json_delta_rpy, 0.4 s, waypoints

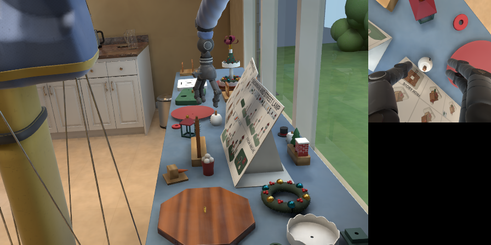R 627 258 128, -1 -1 -100, -44 90 0, 82, tips 0 -53 177, 15 52 178, -15 52 178. Base. Camera 306 -1178 570, 13 93 -35, 98 -16 -8

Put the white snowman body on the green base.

{"arm": {"position": {"x": 30.8, "y": -0.5, "z": -8.6}, "rotation": {"roll": -0.1, "pitch": -0.3, "yaw": -27.2}, "thumb": {"thumb_x": 0.0, "thumb_y": 0.2, "thumb_z": 0.0}, "index": {"index_x": 0.0, "index_y": 0.1, "index_z": -0.1}, "middle": {"middle_x": 0.0, "middle_y": 0.1, "middle_z": -0.1}}}
